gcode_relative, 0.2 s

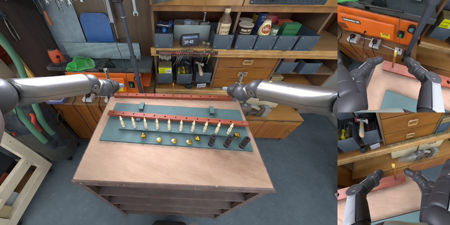R 840 -339 92, 80 -17 -57, -20 -98 0, 42, tips 0 -31 145, 23 101 131, 0 29 147, -23 102 129. L 833 366 98, 80 17 -57, 21 -98 1, 42, tips 0 31 145, 23 -102 129, 0 -29 146, -23 -103 129. Base. Head 3 48. Camera 138 4 646, 67 3 -74, 5 -100 0

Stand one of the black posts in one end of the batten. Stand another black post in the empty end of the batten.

T1 G91 G1 X-11.3 Y2.2 Z8.3 A0.0 B0.0 C0.0 S42.5
T2 G91 G1 X-16.7 Y-5.4 Z29.4 A0.0 B0.0 C0.0 S41.8
